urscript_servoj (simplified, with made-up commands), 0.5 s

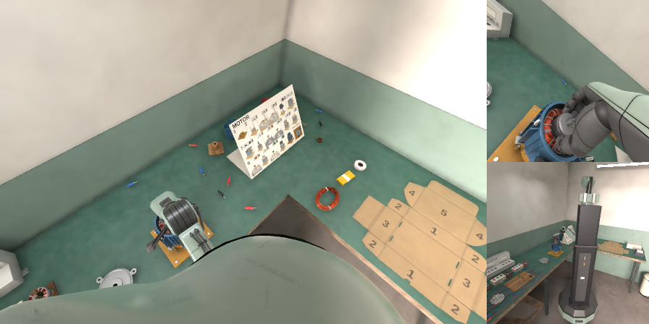R joints -56 -9 130 4 -83 -6, 282 362 179, 2 2 -100, 46 89 3, 45, tips 18 23 149, 31 87 150, 8 88 151, -13 53 67. Torso joints 753. Base. Head 19 54. Camera 99 25 923, 55 19 -81, 33 -94 0
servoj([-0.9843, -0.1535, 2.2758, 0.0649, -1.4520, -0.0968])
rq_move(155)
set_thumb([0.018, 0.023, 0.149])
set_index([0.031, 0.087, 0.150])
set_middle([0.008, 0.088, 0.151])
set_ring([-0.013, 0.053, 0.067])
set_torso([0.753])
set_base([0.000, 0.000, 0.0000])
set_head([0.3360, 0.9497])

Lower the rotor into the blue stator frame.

servoj([-0.9838, -0.1543, 2.2746, 0.0651, -1.4507, -0.0974])
rq_move(208)
set_thumb([0.019, 0.038, 0.147])
set_index([0.030, 0.078, 0.148])
set_middle([0.008, 0.079, 0.148])
set_ring([-0.013, 0.053, 0.066])
set_base([0.000, 0.000, -0.0001])
set_head([0.3333, 0.9502])
